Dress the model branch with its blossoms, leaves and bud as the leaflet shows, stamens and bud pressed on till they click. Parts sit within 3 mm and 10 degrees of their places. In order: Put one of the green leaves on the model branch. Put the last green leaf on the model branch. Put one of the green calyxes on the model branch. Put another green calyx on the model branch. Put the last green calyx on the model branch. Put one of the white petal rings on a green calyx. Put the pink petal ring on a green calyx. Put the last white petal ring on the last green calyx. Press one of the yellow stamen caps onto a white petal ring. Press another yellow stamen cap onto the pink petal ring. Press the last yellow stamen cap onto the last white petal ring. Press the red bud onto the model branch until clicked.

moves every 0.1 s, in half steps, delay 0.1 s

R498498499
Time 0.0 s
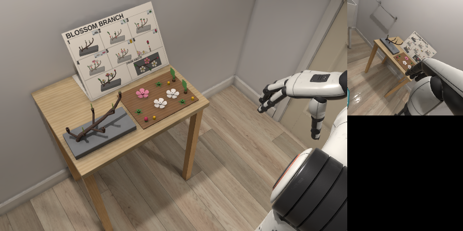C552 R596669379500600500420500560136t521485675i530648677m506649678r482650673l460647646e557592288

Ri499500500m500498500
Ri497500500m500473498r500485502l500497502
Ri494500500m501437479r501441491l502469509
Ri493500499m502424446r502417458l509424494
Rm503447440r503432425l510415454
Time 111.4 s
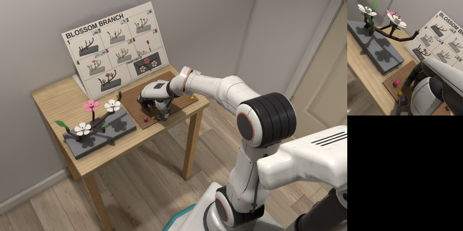C552 R496743438500600500418500558011t524544655i525590657m509562605r486557594l470555585e560624344

R501514498t501501500i501495500
R501508498t501502500i501494500
Rt500503500i500494500
Rt499504500i500494500
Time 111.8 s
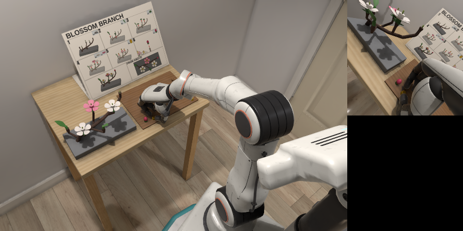C552 R496747438500600500418500558005t525546655i526583657m509562605r486557594l470555585e559625346

Rt500504500i501494500
Rt500504500i501494500
Rt500504500i500495500
Rt500500499i500499499
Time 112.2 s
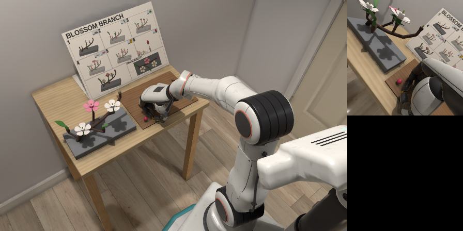C552 R496747438500600500418500558000t524550655i526577658m509562605r486557594l470555585e559625346

Rt501502498i501497497m500500499r500500498l501500499
Rt501503498i501495497m500500495r500500496l501501496
Ri500496498r500500496
Rt500505498m500500495r500500496l501501496
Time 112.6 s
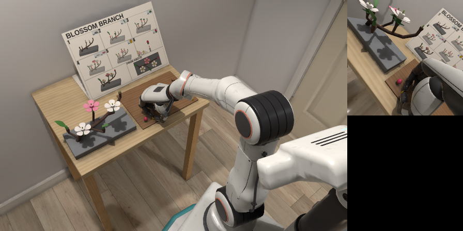C552 R496747438500600500418500558000t525549655i526577657m509562602r486557591l470556582e559625346

Ri501496498m500500496r500500496l501501497
Rt500504498m500500496r500500496l500501497
R500496500t500503499i500497499m500500496r499501497l500501497
R500484500m500501498r499502498
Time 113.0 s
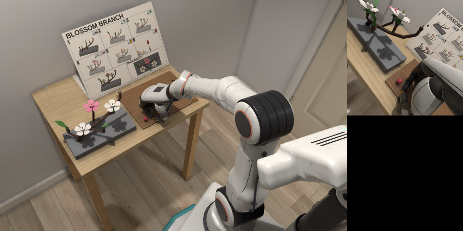C552 R496747438500600500418500558000t524550655i526577657m509562597r486557587l470557578e559625346

R497464497m500501500
R485436490m500500501r500501500l500499501
R472412485
R461392479
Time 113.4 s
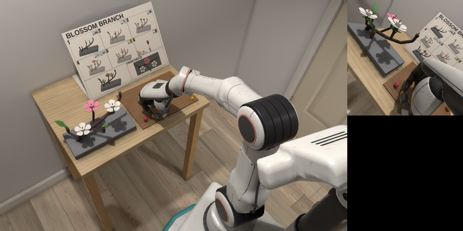C552 R494739437500600500418500558000t524550655i526577658m509562595r486558585l469558577e561624341

R454382474
R449382472t501504498i501497498
R441388469498502499500i501496498m500500499r500501499l501501499
R425406461t501505498i501495498m500501498r500501498l501501498
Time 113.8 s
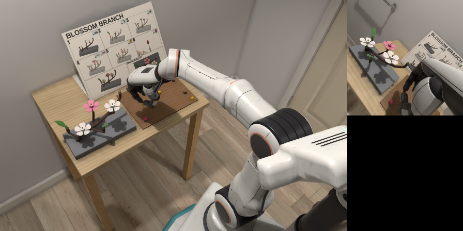C552 R485715432500600501419499558000t524550655i526577658m509562596r486559585l469557578e565624332

R409432452t500506498m500501497r500501497
R397470445i501495497l500501498
R390504441500500500500t500505498m500500498
R390532441r499501499
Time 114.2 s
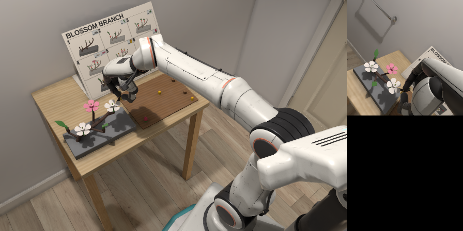C552 R466700422501600500419500559000t524550655i526577658m509563593r486559583l469558575e565624333

R396544443
R410546450
R426540459
R453532471
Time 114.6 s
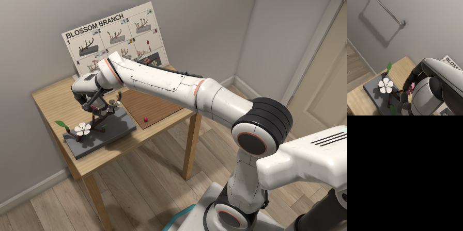C552 R443708410502600500419501559000t524550655i527577658m509563592r485560582l469559575e556624339

R474524484
R491514495
hold
hold
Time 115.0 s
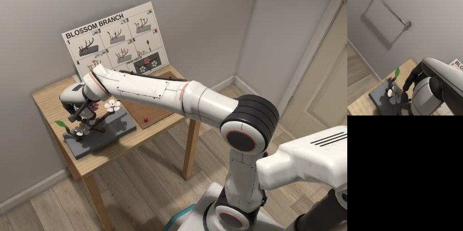C552 R435713406501600500419501559000t524550655i527577658m509563592r485560582l469559575e551625341

R503498499
hold
R499500497
R498502495501500498500
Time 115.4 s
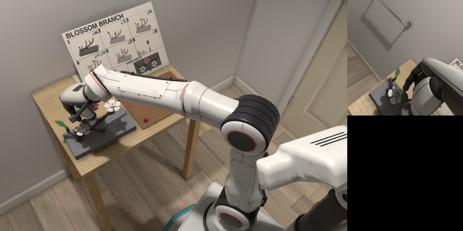C552 R435713406500600500419500559000t524550655i527577658m509563592r485560582l469559575e551625341

R496504494
R497502492
R498502493503500499500
R500504496
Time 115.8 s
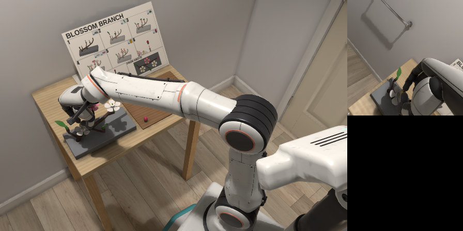C552 R434714404501600500419501559000t524550655i527577658m509563592r485560582l469559575e551625341

R501506498
R501506498
R501504498
R502502501
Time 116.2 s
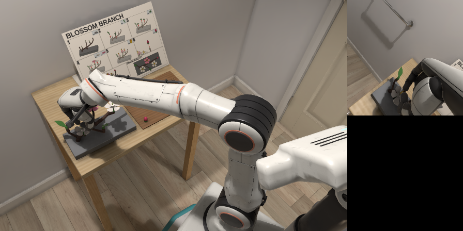C552 R434716404502600501419501559000t524550655i527577658m509563592r485560582l469559575e550625341

R504502501
R502502501
R502504501
R502504501
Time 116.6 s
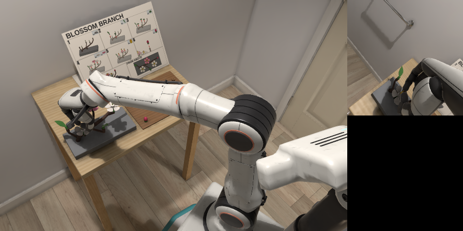C552 R434717404502600501419501559000t524550655i527577658m509563592r485560582l469559575e550625342

R502504501
R502502501
hold
hold
